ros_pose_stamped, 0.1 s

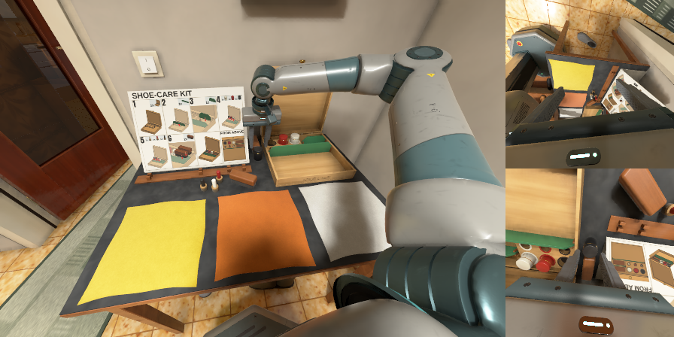R 647 -313 77, 25 -8 -97, 30 95 0, 48. L 566 337 282, 1 -50 -87, 100 1 0, 128. Head -26 41. Camera 130 -36 460, 67 -33 -66, -43 -90 0
right_pose: {position: {x: 0.6471, y: -0.3126, z: 0.0773}, orientation: {x: 0.152, y: 0.980, z: -0.020, w: 0.130}}
right_gripper: {position: 0.0481}
left_pose: {position: {x: 0.5664, y: 0.3369, z: 0.2822}, orientation: {x: 0.678, y: 0.688, z: -0.183, w: 0.183}}
left_gripper: {position: 0.1280}
head: {pan: -0.450, tilt: 0.721}

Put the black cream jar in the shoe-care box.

right_pose: {position: {x: 0.6470, y: -0.3118, z: 0.0713}, orientation: {x: 0.152, y: 0.980, z: -0.020, w: 0.130}}
right_gripper: {position: 0.0451}
left_pose: {position: {x: 0.5665, y: 0.3369, z: 0.2821}, orientation: {x: 0.678, y: 0.688, z: -0.183, w: 0.184}}
